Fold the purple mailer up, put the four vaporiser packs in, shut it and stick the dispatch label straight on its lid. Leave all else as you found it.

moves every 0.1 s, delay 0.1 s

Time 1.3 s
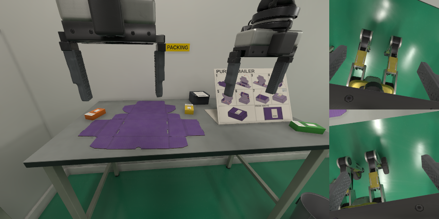C524 R551521320500600500598500518110e595484266 L481516299500600500598500518110e427475254 E490524

hold
R500499500 L500499500
R500495500e500495500 L500495500e500495500
R500489500e500489500 L500489500e500488500
R500484500e500483500 L500484500e500483500
R500480500e500480500 L500480500e500481500
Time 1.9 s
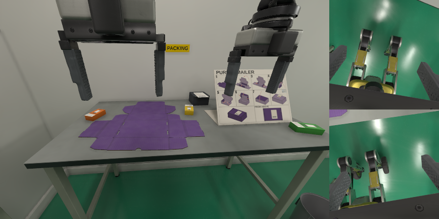C524 R551521320500600500598500518110e595484266 L481516299500600500598500518110e427475254 E490524

R500476500e499478500 L500476500e501479500
R500475500e499478500 L500475500e501479500
R500476500e499479500 L500476500e501479500
R500480500e500480500 L500480500e500480500
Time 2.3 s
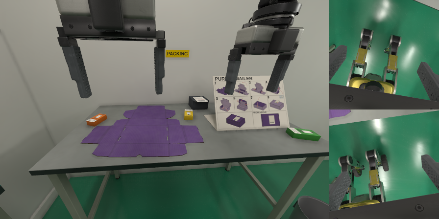C524 R551520320500600500598500518110e595483266 L481515299500600500598500518110e427475254 E490524

R500481500e500480500 L500481500e500480500
R500480500e500480500 L500480500e500480500
R500480500e500480500 L500480500e500480500
R500480500e500480500 L500480500e500480500
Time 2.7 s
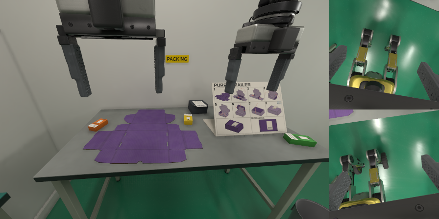C524 R551519320500600500598500518110e595483266 L481515299500600500598500518110e427475254 E490524

R500481500e500480500 L500481500e500480500
R500480500e500480500 L500480500e500480500
R500481500e500480500 L500481500e500480500
R500480500e500480500 L500480500e500480500
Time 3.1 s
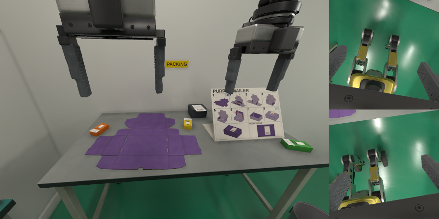C524 R551519320500600500598500518110e595483266 L481515299500600500598500518110e427475254 E490524

R500480500e500480500 L500480500e500480500
R500480500e500480500 L500480500e500480500
R500480500e500480500 L500480500e500480500
R500481500e500480500 L500480500e500480500
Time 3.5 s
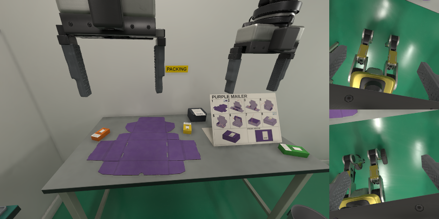C524 R551519321500600500598500518110e595483266 L481515299500600500598500518110e427475254 E490524

R500481500e500480500 L500481500e500480500
R500481500e501480500 L500481500e500480500
R500482500e501480500 L500482500e499480500
R500485500e502481500 L500485500e498480500
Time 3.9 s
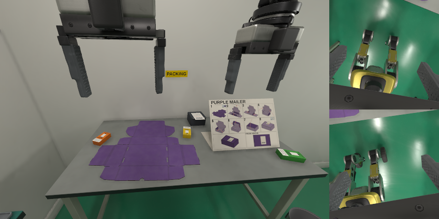C524 R551520320500600500598500518110e595483266 L481515299500600500598500518110e427475253 E490524

R500490500e502487500 L500491500e498486500
L500496500
hold
hold
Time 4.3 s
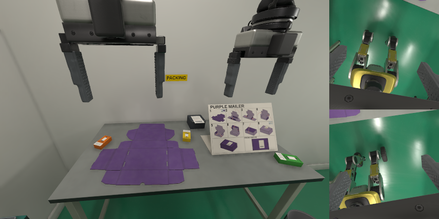C524 R551522320500600500598500518110e595484266 L481517299500600500598500518110e426475254 E490524

L500499500
hold
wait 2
R500499500500502502500
R499499499501504505500
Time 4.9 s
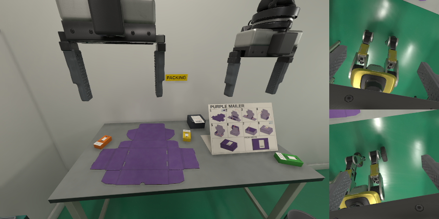C524 R551521320500600500598500518110e595484266 L481516299500600500598500518110e427475254 E490524

R498499498501506507500e507502493
R497499498501508509500
R496498498501510512500e510503489
R495496498500512515500e512504487
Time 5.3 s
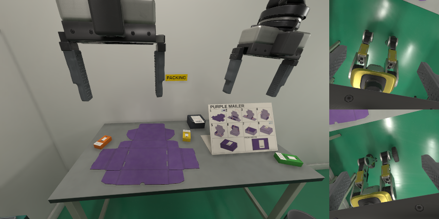C524 R550521320488599502599512508110e598485264 L481516299500600500598500518110e427475254 E490524

R493494498499515518500e514507486
R492493498499517521500e516510485
R491490498498518524500e518513483
R490486498496519527500e518515483
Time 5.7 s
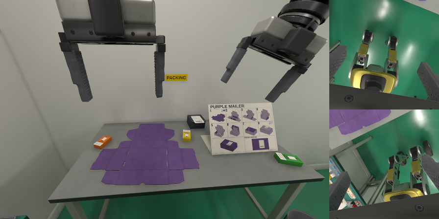C524 R547518319461592507591540485110e604488258 L481517299500600500598500518110e426475254 E490524

R489482499493520530500e519518484
R489478500491520533500e519521485
R491473502488521535500e519523485
R493468502484520538500e519526487
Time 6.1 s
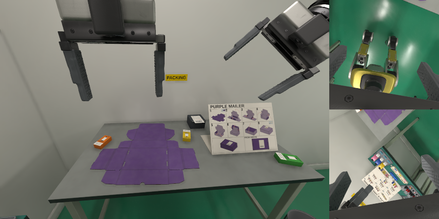C524 R542510319427566515554571455110e613496250 L481516299500600500598500518110e427475254 E490524

R496465503481518541500e519530490
R500463505477516543500e517533493
R504461507473513545500e515535497
R508462509468509546500e513536501
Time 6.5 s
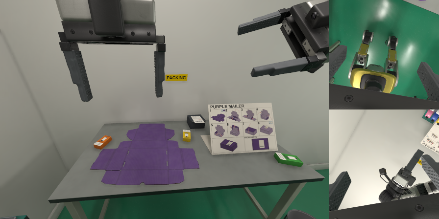C524 R541494321405518525492565425110e621508246 L481516299500600500598500518110e426475254 E490524

R511465512464505547500
R513470517460501547500
R514478523455496548500e505535515
R513488530449492548500e502534521
